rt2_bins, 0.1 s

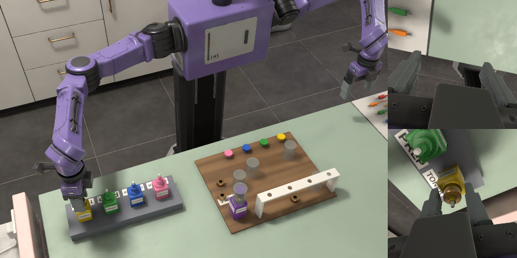R 476 -640 968, -1 -2 -100, 93 -36 0, 39. L 432 339 981, 0 0 -100, 0 -100 0, 94. Base. Camera 1214 -629 1971, -62 28 -73, 41 91 0

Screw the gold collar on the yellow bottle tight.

0 128 128 128 128 128 136 150 128 128 128 128 128 128 0 128 128 128
